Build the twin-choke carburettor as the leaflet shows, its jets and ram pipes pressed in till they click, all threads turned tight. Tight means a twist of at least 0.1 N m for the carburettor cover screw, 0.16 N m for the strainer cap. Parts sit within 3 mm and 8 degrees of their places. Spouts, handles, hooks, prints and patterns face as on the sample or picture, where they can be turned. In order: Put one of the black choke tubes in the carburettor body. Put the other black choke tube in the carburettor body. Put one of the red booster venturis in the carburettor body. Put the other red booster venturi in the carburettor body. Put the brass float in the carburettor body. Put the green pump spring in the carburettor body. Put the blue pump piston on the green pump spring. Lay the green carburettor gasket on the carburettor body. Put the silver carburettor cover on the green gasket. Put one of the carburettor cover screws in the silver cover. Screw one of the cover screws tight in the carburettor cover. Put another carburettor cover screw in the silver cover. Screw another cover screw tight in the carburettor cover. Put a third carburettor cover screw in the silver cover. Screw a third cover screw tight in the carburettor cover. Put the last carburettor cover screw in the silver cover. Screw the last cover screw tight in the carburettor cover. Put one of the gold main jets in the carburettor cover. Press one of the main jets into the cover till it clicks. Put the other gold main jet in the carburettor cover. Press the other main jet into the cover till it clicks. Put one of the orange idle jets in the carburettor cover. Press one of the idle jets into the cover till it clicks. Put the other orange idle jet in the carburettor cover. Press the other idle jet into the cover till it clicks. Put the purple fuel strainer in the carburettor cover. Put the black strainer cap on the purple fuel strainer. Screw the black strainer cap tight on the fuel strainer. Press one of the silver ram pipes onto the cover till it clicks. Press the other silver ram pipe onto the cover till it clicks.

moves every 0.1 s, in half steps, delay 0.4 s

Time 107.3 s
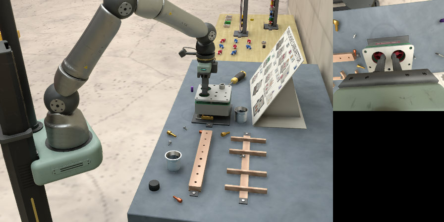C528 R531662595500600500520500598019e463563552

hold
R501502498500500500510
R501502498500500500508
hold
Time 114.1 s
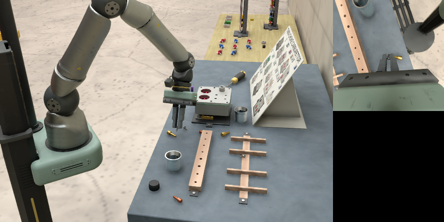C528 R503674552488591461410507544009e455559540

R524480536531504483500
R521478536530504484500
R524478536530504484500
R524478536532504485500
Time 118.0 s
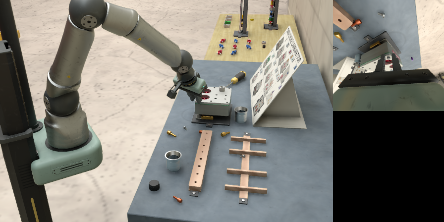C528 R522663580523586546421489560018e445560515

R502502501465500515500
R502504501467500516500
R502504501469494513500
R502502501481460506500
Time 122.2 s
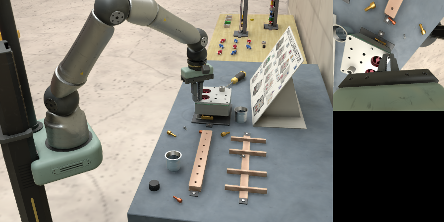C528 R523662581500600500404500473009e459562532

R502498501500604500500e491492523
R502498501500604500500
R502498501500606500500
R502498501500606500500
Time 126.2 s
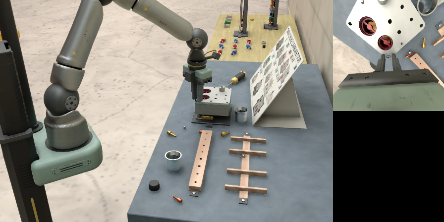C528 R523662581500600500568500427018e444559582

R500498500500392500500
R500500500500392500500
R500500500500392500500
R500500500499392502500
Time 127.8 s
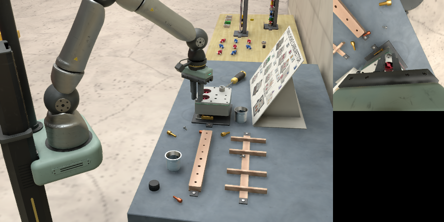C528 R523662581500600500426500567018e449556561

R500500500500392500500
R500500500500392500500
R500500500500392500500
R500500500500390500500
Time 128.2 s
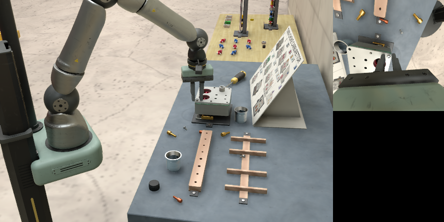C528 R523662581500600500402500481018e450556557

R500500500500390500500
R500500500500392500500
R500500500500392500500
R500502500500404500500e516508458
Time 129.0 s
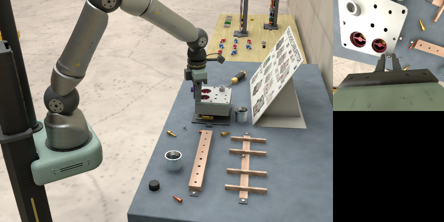C528 R523662581500600500527499404018e453557548

R499500502500500500500
R499500497500500500482
hold
R500500500
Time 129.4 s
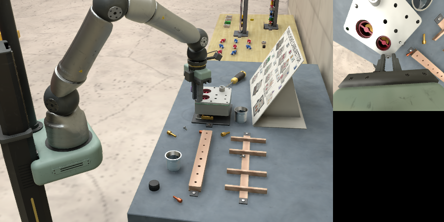C528 R523662581500600500552500414018e458560535

hold
hold
hold
R500500500500544500500e506506492
R500500500500590500500
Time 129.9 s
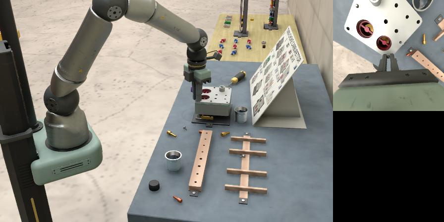C528 R523662581501600500552500414009e457560535

R500500500502604501500
R500500500500604500500
R500500500500606500500
R500500500500604500500
R500500500500604500500
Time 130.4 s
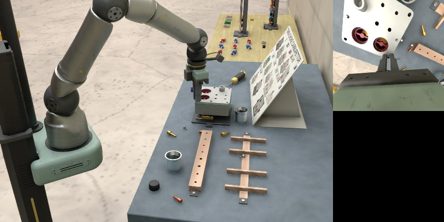C528 R523662581501600500521500402009e457560536

R500500500500604500500
R500500500500604500500
R500500500500606500500
R500500500500604500500
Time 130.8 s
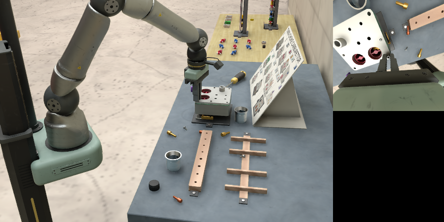C528 R523662581500600500444500417009e455558542

R502500501500604500500
R502500501500604500500
R502500501500604500500
R502500501500604500500
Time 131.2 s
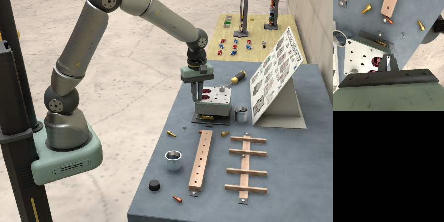C528 R523662581500600500402500483009e453557548

R502500501500604500500
R502500501500606500500
R502500501500606500500
R502500501500604500500
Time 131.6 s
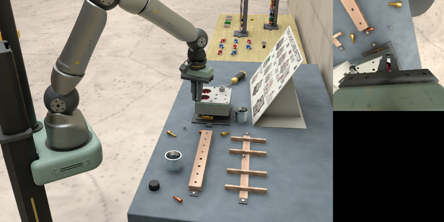C528 R523662581500600500419500558009e451556553

R502498501500604500500
R503498499500604500500
R503498499501604498500
R503498499499604497500
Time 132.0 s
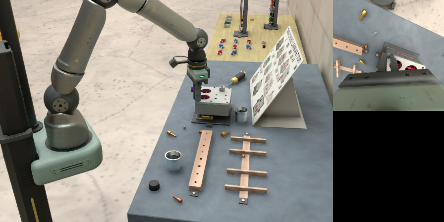C528 R523662581499600500486500599009e450556557

R503498499498606499500
R501498498500604500500
R501498498500604500500
R501498498500604500500
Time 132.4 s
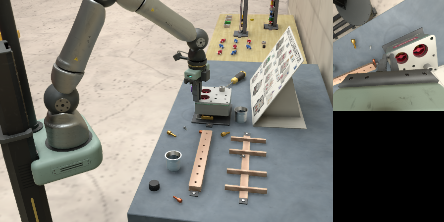C528 R523662581499600500561500579009e449556561

R501498498498604499500
R501498498498606499500
R501498498500604500500
R500498500500604500500
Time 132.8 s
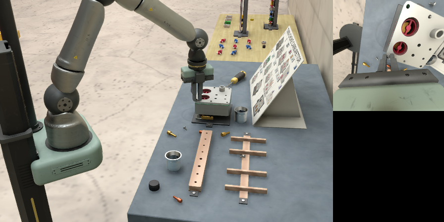C528 R523662581500600501599500512009e448556565

R500498500500602500500
R500498500500580500500
R500498500498558499500
R500500500499548502500e494508530
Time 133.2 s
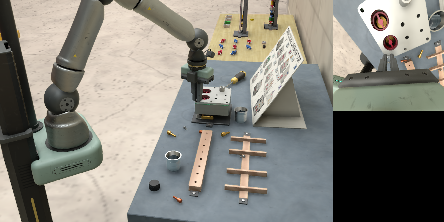C528 R523662581500600500578500437009e446556570

R498500499499546502500e487520569
R500498500500534500500e483524575
R500498500498516499500
hold
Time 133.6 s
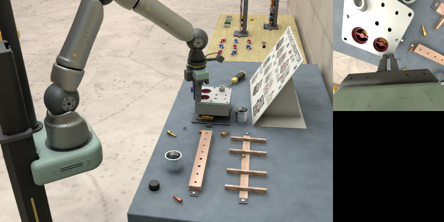C528 R523663581500600500526500403009e445557574

hold
hold
hold
hold
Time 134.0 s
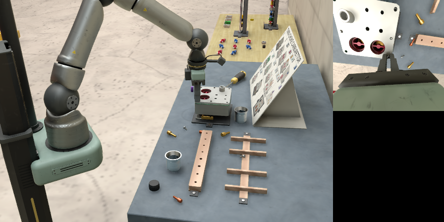C528 R523663581500600500501500400009e443561586

R500496500
hold
hold
R500496500500500500510
R500496500500500500509
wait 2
R500502500500474500500e498502506
R498502499500430500500
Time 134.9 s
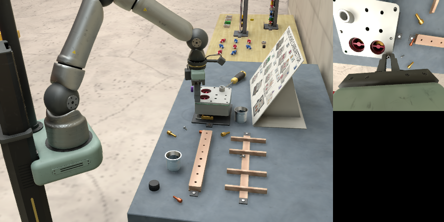C528 R523662581500600500501500400019e443561586

R499500502500402500500e503492481
R501498498500394500500
R500500500500392500500e508486460
R500500500500392500500
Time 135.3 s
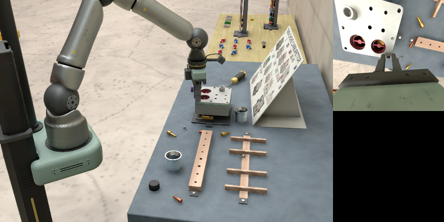C528 R523662581500600500517500401018e443561586

R500500500502392501500
R499500502502390501500
R500500500500390500500
R498498499500392500500
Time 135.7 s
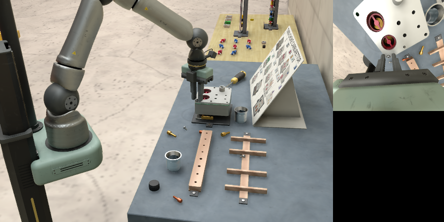C528 R523662581500600500583500444018e444559580

R500500500500392500500
R500500500500392500500
R500500500500392500500
R500500500500392500500
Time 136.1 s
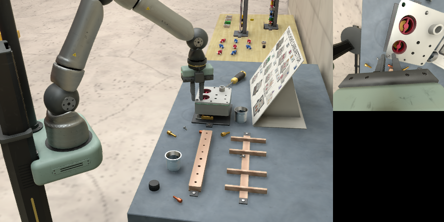C528 R523662581500600500597500524018e446557574

R500500500500392500500
R500500500500392500500
R500500500500392500500
R500500500500392500500
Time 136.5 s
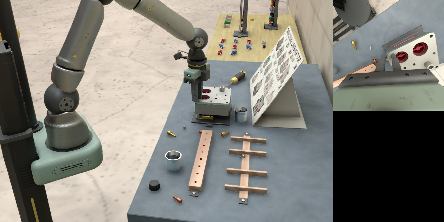C528 R523662581500600500548500588018e447556568

R500500500499392502500
R500500500499392502500
R500500500500392500500
R500500500500392500500
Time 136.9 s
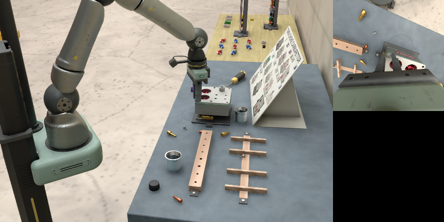C528 R523662581500600500467500595018e448556564

R500500500500392500500
R500500500500390500500
R501500498500390500500
R500500500500392500500
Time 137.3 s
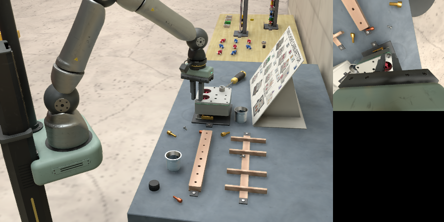C528 R523662581500600500408500540018e449556560

R500500500500392500500
R500500500500392500500
R500502500502392501500
R500500500500392500500
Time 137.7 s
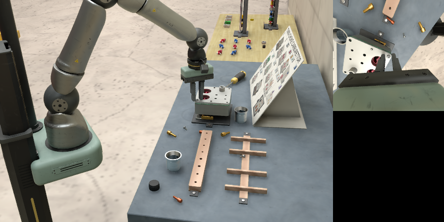C528 R523662581500600500409500459018e450556555

R500500500500392500500
R499500502500394500500
R500502500500408500500e515510460
R498502499500434500500e529522428
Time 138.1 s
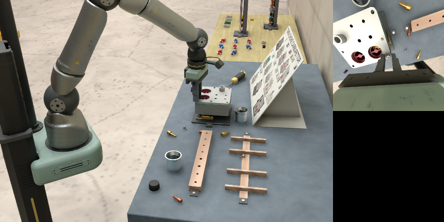C528 R523662581500600500468500405018e452556551

R501500498500460500500e531524426
hold
R501498503502496501500
R499500502
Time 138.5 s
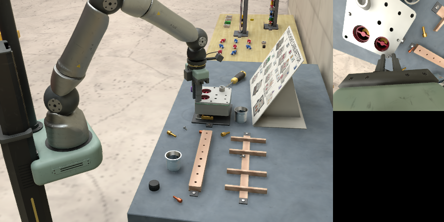C528 R523662581500600500540500409018e454557545

R500500500500500500482
hold
R500500500
hold
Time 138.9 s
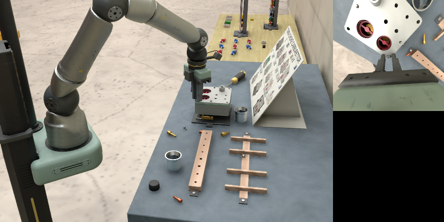C528 R523662581500600500552500414018e458561535

hold
hold
hold
hold
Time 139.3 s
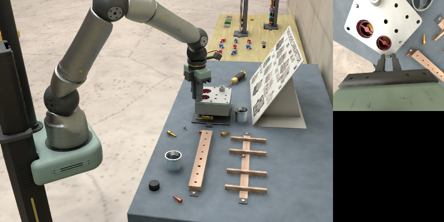C528 R523662581500600500552500414018e458560535

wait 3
R500500500500544500500e502504494
R500500500500590500500
R500500500500604500500
R500500500500604500500
R500500500500604500500
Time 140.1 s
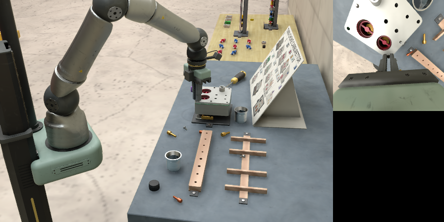C528 R523662581500600500552500414008e458560535

R500500500500604500500
R500500500500604500500
R500500500500606500500
R500500500500606500500
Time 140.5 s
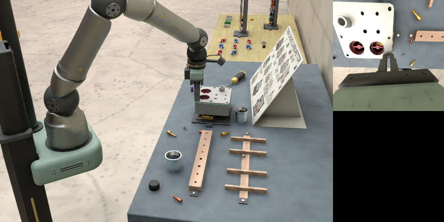C528 R523662581500600500481500402008e456559539

R500500500500604500500
R500500500500604500500
R500500500500604500500
R500500500500604500500
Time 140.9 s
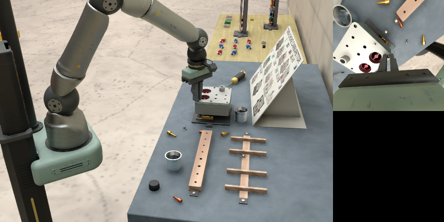C528 R523662581500600500416500445008e454557545

R500500500500604500500
R500500500500604500500
R500500500500604500500
R500500500500606500500
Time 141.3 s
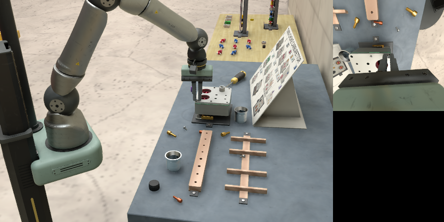C528 R523662581500600500402500522008e452556550

R500500500500606500500
R500500500500604500500
R500500500500604500500
R500498500500604500500
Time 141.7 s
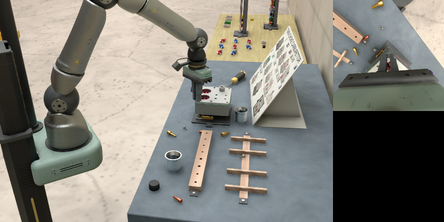C528 R523662581500600500448500585008e450556555

R500498500500604500500
R500498500500604500500
R500498500500604500500
R500498500500606500500
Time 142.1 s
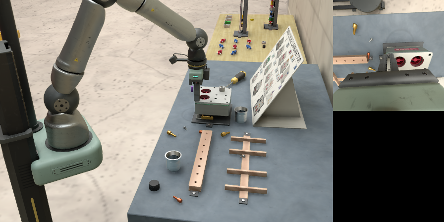C528 R523662581500600500525500597008e449556559

R500498500500604500500
R500498500500604500500
R500498500500604500500
R500498500500604500500
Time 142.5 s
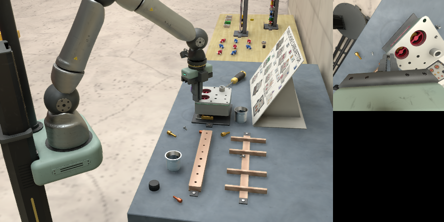C528 R523662581500600500587500549008e448556563

R500498500500604500500
R501498498500604500500
R501498498500602500500
R501498498500580500500
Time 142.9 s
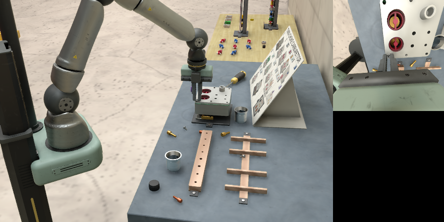C528 R523662581500600500596500472008e447556568

R500498500500558500500
R500500500500548500500e493506532
R499500497499546502500e486520570
R500498500500536500500e486524575
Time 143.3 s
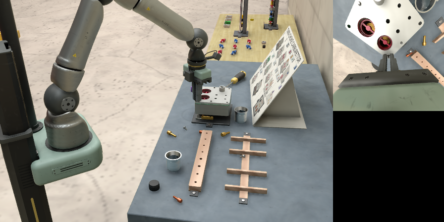C528 R523662581500600500548500412008e446557572

R500498500498516499500
hold
hold
R500498500500500500510
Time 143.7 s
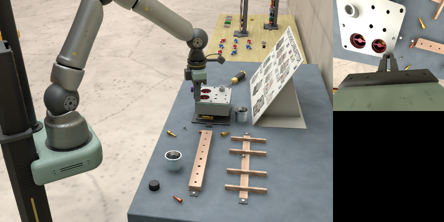C528 R523662581500600501509501400008e444559581

hold
hold
hold
R500500500500474500500e499504509
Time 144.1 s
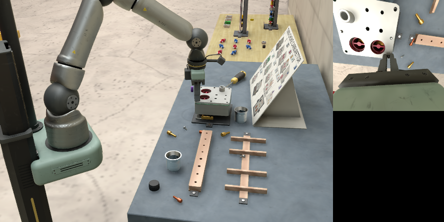C528 R523662581500600500501500400008e443561586

R500500500500430500500
R500502500500402500500
R499500497500394500500
R500500500500392500500
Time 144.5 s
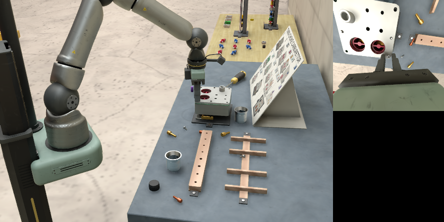C528 R523662581500600500504500400018e443561586

R500500500500392500500
R500500500500392500500
R500500500500390500500
R500500500500392500500
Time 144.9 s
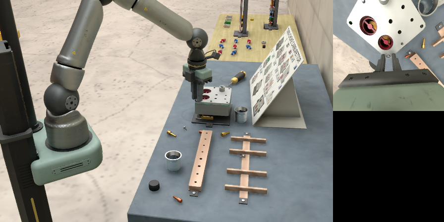C528 R523662581500600500570500428018e444559582

R500500500502392501500
R500500500502392501500
R500500500500392500500
R500500500500392500500
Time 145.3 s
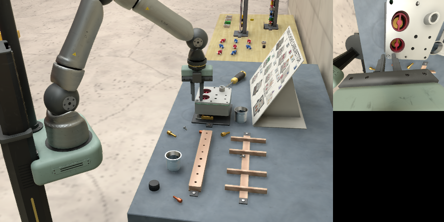C528 R523662581500600500600500504018e445557575

R500500500500392500500
R500500500500392500500
R500500500500390500500
R500500500500390500500
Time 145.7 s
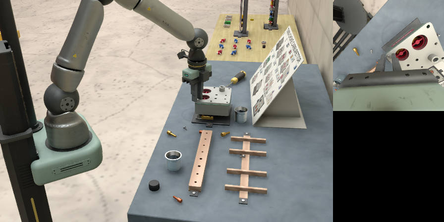C528 R523662581500600500565500576018e446556570

R500500500500392500500
R500500500500392500500
R500500500500392500500
R500500500500392500500
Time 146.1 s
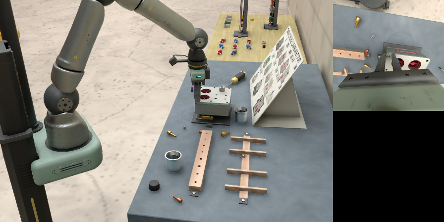C528 R523662581500600500487500599018e448556565

R500500500500392500500
R500500500500392500500
R498500499500392500500
R500502500500392500500
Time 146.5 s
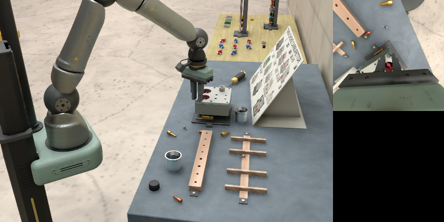C528 R523662581500600500418500558018e449556561

R500502500500392500500
R500500500500392500500
R500500500500390500500
R500500500500390500500
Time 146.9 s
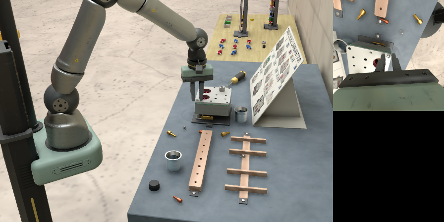C528 R523662581500600500402500479018e450556557

R500500500500392500500
R500500500500392500500
R500500500500392500500
R500502500500406500500e517510454
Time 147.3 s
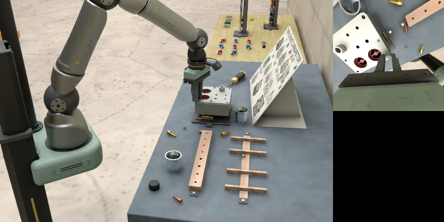C528 R523662581500600500450500413018e451556552

R500502500502434501500e532522425
R501500498502462501500e528524430
hold
hold
